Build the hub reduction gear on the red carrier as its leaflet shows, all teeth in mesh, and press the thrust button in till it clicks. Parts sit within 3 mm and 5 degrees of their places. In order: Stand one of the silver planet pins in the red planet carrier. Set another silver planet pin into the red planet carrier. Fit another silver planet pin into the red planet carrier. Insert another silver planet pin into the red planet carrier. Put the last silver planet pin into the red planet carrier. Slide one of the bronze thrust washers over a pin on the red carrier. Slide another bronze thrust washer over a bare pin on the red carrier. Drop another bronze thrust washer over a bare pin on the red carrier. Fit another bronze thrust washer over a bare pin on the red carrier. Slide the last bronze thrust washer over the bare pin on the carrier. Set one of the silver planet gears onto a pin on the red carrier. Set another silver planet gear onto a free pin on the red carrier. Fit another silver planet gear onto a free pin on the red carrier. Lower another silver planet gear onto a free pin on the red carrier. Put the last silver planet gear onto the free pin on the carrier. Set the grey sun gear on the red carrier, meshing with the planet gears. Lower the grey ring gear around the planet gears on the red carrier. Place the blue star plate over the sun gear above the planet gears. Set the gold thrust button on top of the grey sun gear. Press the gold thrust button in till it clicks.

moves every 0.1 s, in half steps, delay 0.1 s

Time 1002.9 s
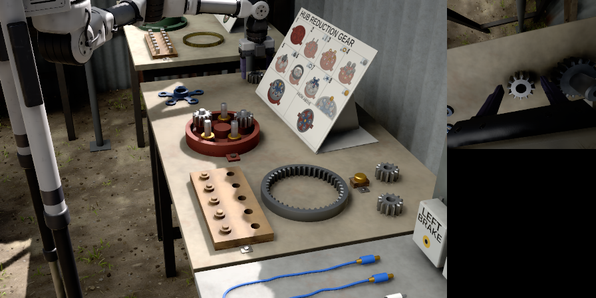C530 R522679682500600500596500527076e441606645

R500508500
hold
hold
R500500500500500500465
hold
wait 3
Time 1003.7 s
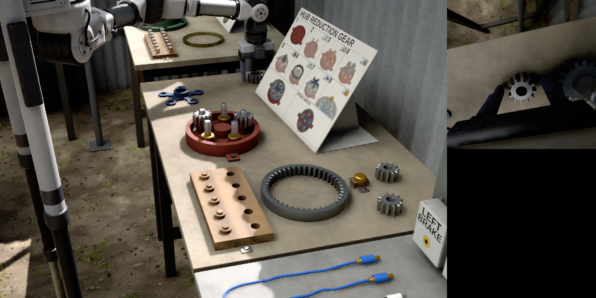C530 R522681682500600500596500527076e441607645

hold
hold
hold
R500496500
R500480500
R500456500
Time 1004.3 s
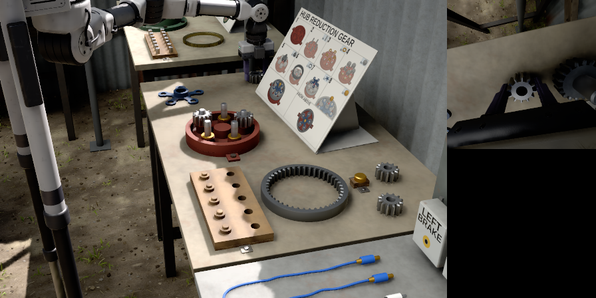C530 R522681682500600500596500527053e441607645

R500422500
R499396498
R495392481
R488408459500502500500
R476440428500508500500
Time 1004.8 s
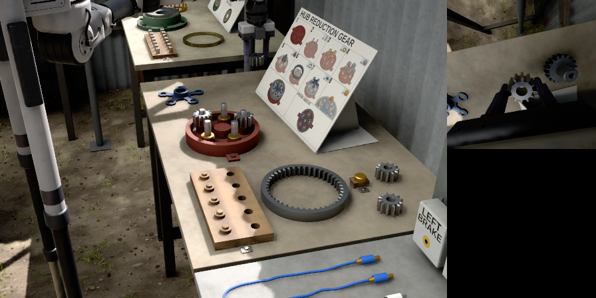C530 R522662681500600500596500527053e439597645

R470466402498512501500
R465486389498512501500
R463494385498512501500
R463500385498512501500
R463500384498512501500
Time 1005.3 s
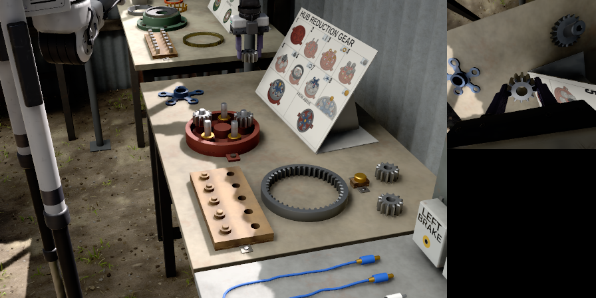C530 R515653658500600501598500519053e425588649

R465500385498510501500
R464500383498512501500
R465500385498512501500
R463500384498512501500
R465500385498510501500
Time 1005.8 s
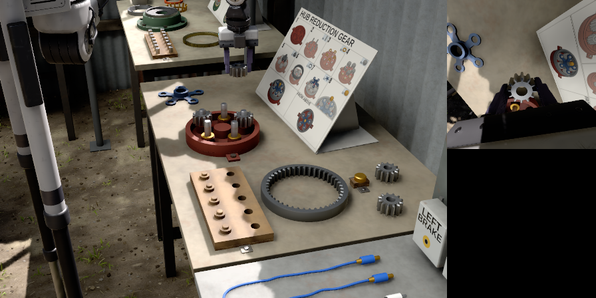C530 R505653626500600500600500508053e418583649

R466500387498510501500
R470504396500510500500
R472510412500510500500
R481514441
R491516467497504499500
